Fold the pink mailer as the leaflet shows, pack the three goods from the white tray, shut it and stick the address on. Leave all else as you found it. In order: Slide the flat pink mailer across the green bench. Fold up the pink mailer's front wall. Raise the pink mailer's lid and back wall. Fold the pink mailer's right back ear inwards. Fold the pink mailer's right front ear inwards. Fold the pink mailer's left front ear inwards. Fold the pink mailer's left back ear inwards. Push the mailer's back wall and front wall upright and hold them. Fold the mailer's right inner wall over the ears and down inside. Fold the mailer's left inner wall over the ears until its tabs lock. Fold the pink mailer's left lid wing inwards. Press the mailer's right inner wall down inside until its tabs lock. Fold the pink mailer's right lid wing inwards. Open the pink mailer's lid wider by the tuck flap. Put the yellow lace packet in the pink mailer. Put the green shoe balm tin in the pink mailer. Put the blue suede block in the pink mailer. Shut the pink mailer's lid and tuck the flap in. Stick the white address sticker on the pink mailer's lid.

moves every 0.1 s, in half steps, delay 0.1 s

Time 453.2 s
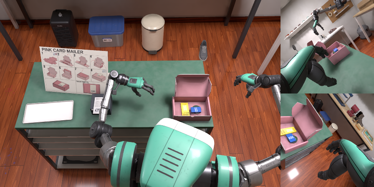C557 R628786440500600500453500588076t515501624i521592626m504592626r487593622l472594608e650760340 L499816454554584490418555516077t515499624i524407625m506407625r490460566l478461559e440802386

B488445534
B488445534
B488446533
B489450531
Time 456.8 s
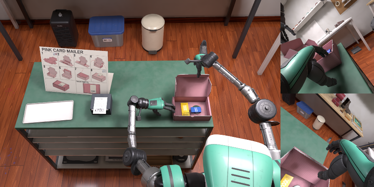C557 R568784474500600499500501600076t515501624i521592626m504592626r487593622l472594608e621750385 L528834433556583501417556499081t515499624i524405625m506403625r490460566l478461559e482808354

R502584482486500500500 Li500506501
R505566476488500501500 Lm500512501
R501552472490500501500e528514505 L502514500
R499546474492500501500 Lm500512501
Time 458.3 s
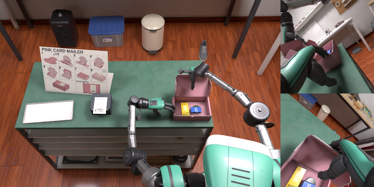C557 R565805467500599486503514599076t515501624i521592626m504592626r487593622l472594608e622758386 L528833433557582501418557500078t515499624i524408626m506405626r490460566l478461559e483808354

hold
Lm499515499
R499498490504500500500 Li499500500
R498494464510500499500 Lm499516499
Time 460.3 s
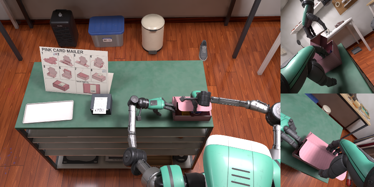C557 R564808429499600491502509600069t515507625i521590625m504591625r487587622l473588609e646755383 L529833433557582502418557500079t515499624i524405625m506406625r490460566l478461559e483808354

R499514506506500499500i500496500m500497500r501500500l500498500
R499514508508500501500i500497500m500498500r500499500 Li500501500
R501516508512500499500 Lm500518500
R499516506520500498500t500506500i500496500m500496500l500497500 Li500501500
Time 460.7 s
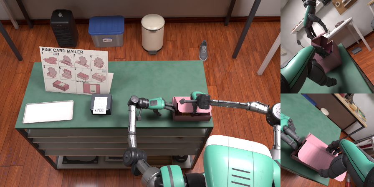C557 R564810430500600497502503600062t515510625i521586625m504588625r488587621l473586609e646755383 L529833433557582502418557500078t515499624i524406625m506406625r490460566l478461559e483808354

R500518504526500499500i500495500r500499500
R500518504528500499500m500496500l500497500 Li500502500
R501520506526500501500t500506499i500496500m500497500r500499500l500497500
R503522508520500500500i500497500m500497500r500499500 Li500501501
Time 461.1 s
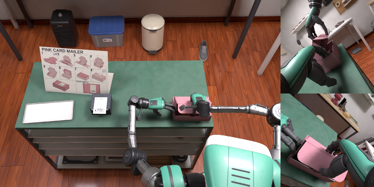C557 R564812431501599514502486599057t515513625i521583625m504585625r487586621l473583609e647757383 L529833433557582502418557500078t515499624i524406625m506406625r490460566l478461559e483808354

R505524511516500500500t500506499i500496500m500497500l500498500 Li500501501
R505522513516500500500t500506500i500496500m500497500r500499500l500498500
R505520511512500499500t500507500i500496500l500497500e500500500
Rm500498500e500496500 Lm500519499
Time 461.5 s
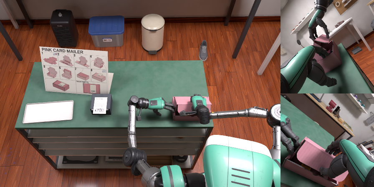C557 R565815432500596527502473596052t516514624i521580625m504582625r487585621l473580609e647759383 L529833433557582502418557500078t515499624i524407626m506406625r490460566l478461559e483808354

Rt499508499r500499500
Li500501500
hold
hold
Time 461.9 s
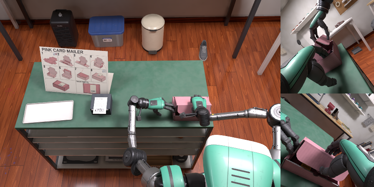C557 R565817432500596529502471596049t516516624i521579625m504580625r487584621l473578609e647758383 L529833433557582502418557500078t515499624i524407626m506406625r490460566l478461559e483808354

hold
R503510512486500498500 Li500501499
R502514516474500499500
R502512516478502499500
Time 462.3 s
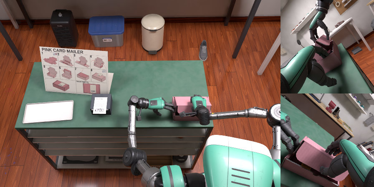C557 R565817433500597524502476597049t516516624i521579625m504580625r487584621l473578609e647758383 L529833433557582502418557500078t515499624i524407625m506407625r490460566l478461559e483808354

hold
hold
R501508506498500500500 Li500499501
hold
Lm500518498
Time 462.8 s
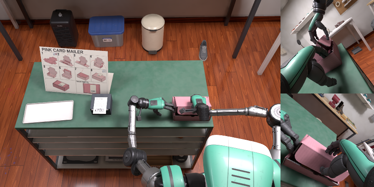C557 R565818433500598518502482598049t515516624i521578625m504580625r487584621l473578609e647759384 L529833433557582502418557500078t515499624i524407625m506407625r490460566l478461559e483808354

hold
R501508506504500498500
R501510506516500500500 Li500501500
R502514504528500499500
R502514504532500500500
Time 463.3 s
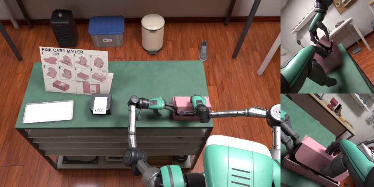C557 R565818433500597525502475597048t515516624i521577625m504580625r487584621l473578609e647759384 L529833433557582502418557500078t515499624i524406626m506407625r490460566l478461559e483808354

R502514504528500499500t499505500m500499500r500499500
R499516506518500500500t500504500i500499500
R499518506512500499500e490506503 Lm500518499
R500520504510500499500t500505500i500497500m500497500r500499500l499497500
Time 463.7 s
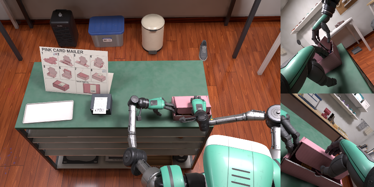C557 R565821433500591541502459591045t515519624i521577625m504579625r487583621l473578609e647762384 L529833433557582502418557500077t515499624i524407626m506407625r490460566l478461559e483808354

R499520506510500499500 Li500501499
R499520506508500499500
R501516506506500499500t501506499r500499500l500499500 Lm500517500
Rt501507499
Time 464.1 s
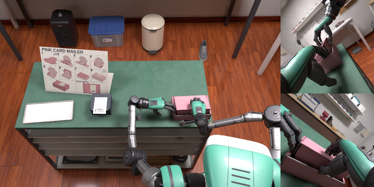C557 R565823433501589546501454589044t515518624i521575625m504577625r488583621l472575609e645763384 L529833433557582502418557500077t515499624i524407625m506407625r490460566l478461559e483808354

Li500499501
R499506508r500499500
hold
R499506506498500500500t500505499i500499500 L498518498
R502506504486498500500t500502500i500499500m500499500 L496508496497498506500m500517500
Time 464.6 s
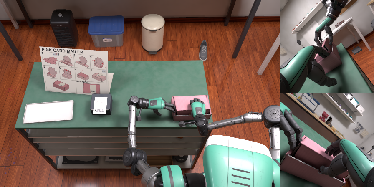C557 R565824433501588547501453588044t515518624i521575625m504577625r488581621l472575609e645764384 L529833433557582502418557500078t515499624i524406626m506407625r490460566l478461559e483808354

R502506500472496501500t500499500i500501500m500501500r500501500l500501500 L495498493497494506500
R502502496466494500500m500501500r500502500l500502500 L491488491497492506500
R503502494464494500500i500501500r500501500e519482494 L485476490m500513499
R501502492466496498500r500498500l500501500 L466446494500496502500m500491500
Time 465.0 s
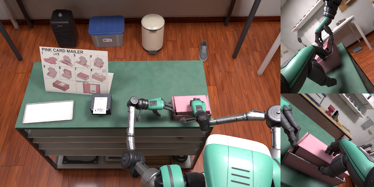C557 R565825432500595531498469595047t515516624i521577625m504579625r488582621l472576609e647763384 L527832432555584503417555495070t515499624i524406626m506422625r490460566l478461559e480809351

R501500494468498498500r500496500 L444424498t500497500i500502500m500504500
R501500494470498499500r500496500 L423422501500492500500t500492500i500508500m500510500
R500502498470500501500m500498500 L411438506500488498500t500488500i500511500m500513500e462466494
R500508498474500499500 L400460513500478496500t500488500i500511500m500505500e461472486
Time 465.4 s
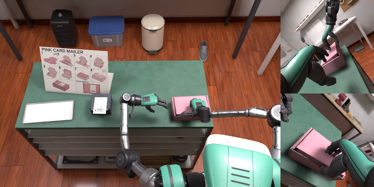C557 R566825430500600509496491599047t515517624i521578625m504580625r488579621l472576609e649760383 L515818432554584506417555492060t515495624i524411626m506427626r490460566l478461559e474805350

R500514498476500499500i500499500 L392474516500472496500t500489500i500511500m500504500
R498516498480500500500m500498500 L389482518501468494500t500490500i500512500
R500516498482500500500m500498500 L389482520503468494500t500490500i500512500
R500512498488500499500 L389484520502466496500t500499500i500502500m500502500
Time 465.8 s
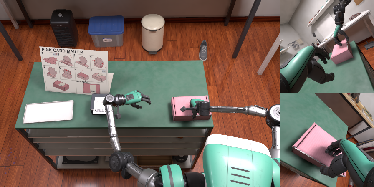C557 R565827429500600494497506600046t515517624i521577625m504578625r488578621l472576609e648761384 L493812436555582517422558477037t515481625i524426626m506432626r490460566l478461559e467800347

R500508496i500499500 L389484518502466496500t501489498i499505499m500506498r500500498l501500499
R500494496i500498500 L388486509502468496500t500497500i500503500m500499500r499500500l501500500
R502474500t500503500i500497500m500497500r500498500l500499500e502482498 L388488497502468496500t500496500m500498500r500500501
R505440511t500504500i500495500m500495500r500495500e504468496 L390494479502468496500t500494499i500504499m500501499r500499500
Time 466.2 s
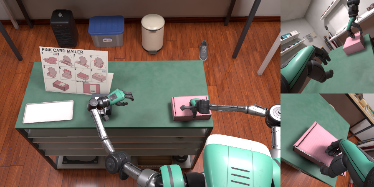C557 R565826429500599490497510599046t515517624i521577625m504577625r488578621l472576609e647761384 L471809439553579530431561461025t515474624i523432625m506435625r490460565l479461559e463796345

R508418515500498500500t500503500i500499500m500499500r500494500l500497500e511464493 L394498462502468496500t500499500i500501500m500499500r500500501
R522434517504488502500t501513498i500494499m500497499r500494500l500497500e530474487 L397498454504468498500t500501500
R536464516507478505500t500503500i500497500m500496500r500497500l500496500 L397498454504470498500t500503501
R548488518509470507500t500503500i500496500r500496500l500496500 L399500454504470496500
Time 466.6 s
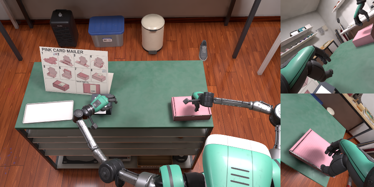C557 R568813432500600492491508599033t516525624i521572625m504573625r488572621l473573609e650755382 L448808432546577544443564448024t515473624i524433625m506433625r490460566l479461559e457795335

R552492518511466507500t499499501i500498501m500496501 L399500454502470496500e477490451
R554494518511466507500t500501500i500500501m499500500l500499500 L397500454502468498500e479488455
R555494516511466507500t501514497i500494499m500497499 L402498457504472498500e484488466
R556494518511466507500t500501500i500498500m500498500 L439500471502482498500
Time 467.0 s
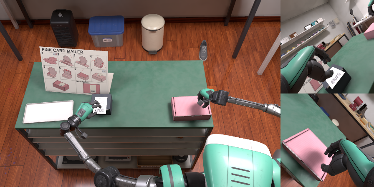C557 R579811436497600499469500595030t515526624i521570626m504570625r488568621l473570609e664757376 L427808423538575554457566438026t515474624i524433626m506433625r490460566l479461559e452794325

R556494518511466507500t500505499i500496499m500497500 L477500489
R558492521511466507500t499493502i500501501m500500501 L498500502
R558494519511466507500 L502500502
R558494519511466507500m500501500
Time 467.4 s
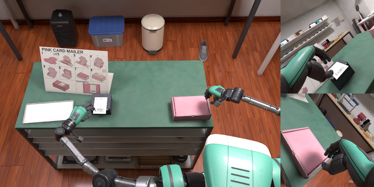C557 R590810440491599506447490584024t515529624i521567625m504567625r488568621l473570609e676760368 L421808421535574557461567437026t515474624i524433626m506433625r490460566l479461559e451793323

R556494518511466507500t500498500
R556492520511466507500e525510473
R556494518511464507500e521512476
R558492521513464508500
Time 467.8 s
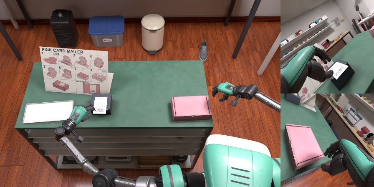C557 R601809444484598511430481569028t515526624i521568626m504568625r488568621l473570609e683763361 L421808421535575557461567437026t515474624i524433626m506433625r490460566l479461559e451793323

R554494518511468507500
R533496512507480505500
R512498503
hold
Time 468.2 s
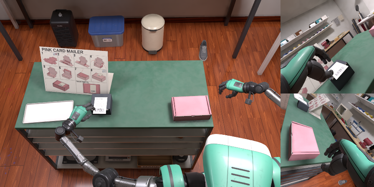C557 R610808447478597514420474553028t515526624i521568626m504568625r488568621l473570609e685766358 L422808421535575557461567437026t515474624i524433626m506433625r490460566l479461559e451793323

R500500498500498498500
hold
R500500500500500500500
hold
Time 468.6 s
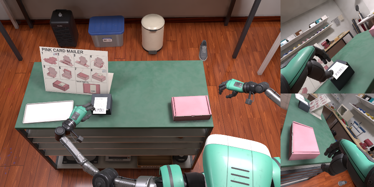C557 R610808447479597514419474552028t515526624i521568626m504568625r488568621l473570609e685767358 L421808421535575557461567437026t515474624i524433626m506433625r490460566l479461559e451793323

hold
R502500500 L502500500 B500501500
R506500499 L506500501 B500502500
R510500499 L510500499 B500504500
R512500499 L512500499 B501506500
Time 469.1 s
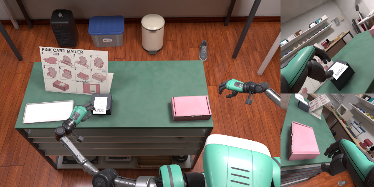C557 R610808447478597514419474553028t515526624i521568626m504568625r488568621l473570609e685767358 L422808421535575557461567437026t515474624i524433626m506433625r490460566l479461559e451793323

R514498500 L516498500 B501509500
R518498500 L518500500 B501510500
R520498500 L522502501 B501511500
R524498499 L524500499 B501512500
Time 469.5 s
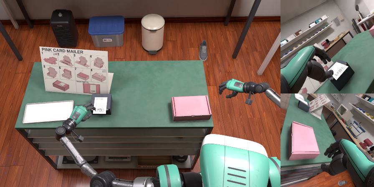C557 R610808447478597514419474553028t515526624i521568626m504568625r488568621l473570609e683767357 L422808421535575556461566436026t515474624i524433626m506433625r490460566l479461559e448795320

R530500499 L530500499 B501514500
R530500499 L530500499 B501515500
R530500499 L532500500 B501516500
R532500500 L532500500 B501517500
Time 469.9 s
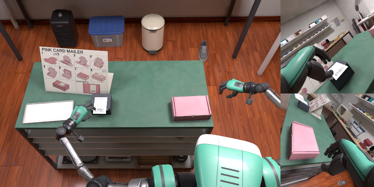C557 R610808447478597514419474553028t515526624i521568626m504568625r488568621l473570609e679767355 L422808421535575556461566436026t515474624i524433626m506433625r490460566l479461559e443798316

R534500498 L536500500 B502517500
R534498500 L536500498 B502517500
R534500500 L536500500e504508478 B502518500
R536500500 L534500500e502506480 B501518500
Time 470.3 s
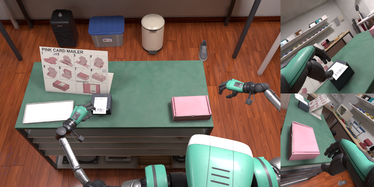C557 R610808447478597514419474553028t515526624i521568626m504568625r488568621l473570609e673768353 L422808421535575556461566436026t515474624i524433626m506433625r490460566l479461559e437800312

R534498498 L532500498e504508482 B501517500
R530500499 L532502498e506510485 B501516500
R532500500 L534498500502500500500e506508487 B502516500
R532500500 L532498502 B502515500
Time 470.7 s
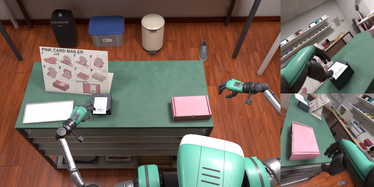C557 R610808447478597514419474553028t515526624i521568626m504568625r488568621l473570609e668768350 L421808421535575557461566436026t515474624i524433626m506433625r490460566l479461559e431802308

R528500499 L528500499 B501514500
R524498501 L524500499 B501513500
R522498499 L522498499 B501511500
R518498500 L520498498 B501509500
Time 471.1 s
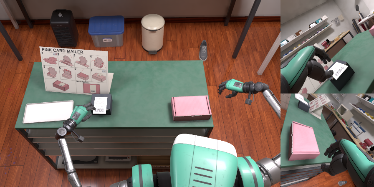C557 R610808447478597514419474553028t515526624i521568626m504568625r488568621l473570609e662768349 L421808421535575557461567436026t515474624i524433626m506433625r490460566l479461559e426803306

R516502500 L518500500 B500508500
R514502500 L514500500 B500506500
R510500499 L508498499 B500504500
L504498498 B501502500
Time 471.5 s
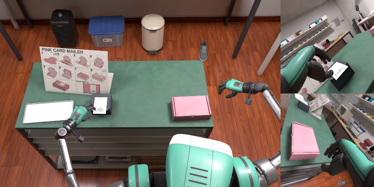C557 R610808447478597514419474553028t515526624i521568626m504568625r488568621l473570609e659768348 L421808421535575557461567436026t515474624i524433626m506433625r490460566l479461559e423804304

hold
hold
R500500500
hold
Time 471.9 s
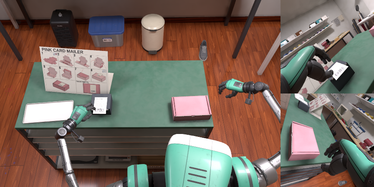C557 R610808447478597514419474553028t515526624i521568626m504568625r488568621l473570609e659768349 L421808421535575557461567436026t515474624i524433626m506433625r490460566l479461559e423804304

hold
L500500500
hold
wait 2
L499518494511500493500
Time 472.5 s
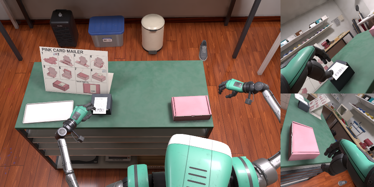C557 R610808447478597514419474553028t515526624i521568626m504568625r488568621l473570609e659768349 L421808421535575557461567436026t515474624i524433626m506433625r490460566l479461559e423804304

L499536488524500487500
L500550484528500481500
L500548486528500481500
L501544490528500481500
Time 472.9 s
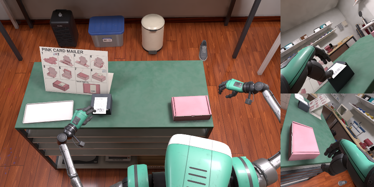C557 R610808447478597514419474553028t515526624i521568626m504568625r488568621l473570609e659768349 L421814420540564566467577445026t515474624i524433626m506433625r490460566l479461559e430813304

L503540494528500483500
L504538498528500483500
L506536505528500483500
L507534511530500483500
